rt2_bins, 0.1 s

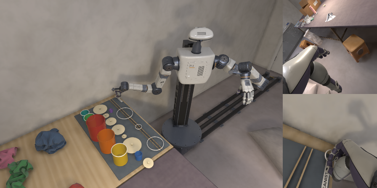R -26 -688 15, 6 -13 -99, -91 -42 0, 0, tips 17 38 107, 20 51 108, 6 44 68, -10 40 61, -21 39 54. L 440 250 342, 0 0 -100, -100 0 0, 96, tips 15 12 123, 21 -106 124, 4 -106 125, -13 -107 122, -28 -104 102. Base. Camera 1499 -494 1253, -78 2 -62, 4 100 -2

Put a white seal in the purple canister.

0 131 127 130 128 128 128 254 128 128 128 128 128 128 128 128 128 128 128 128 128 128 128 128 128 128 128 128 128 0 128 128 128 128 128 128 128 128 128 128 128 128 128 128 128 128 128 128
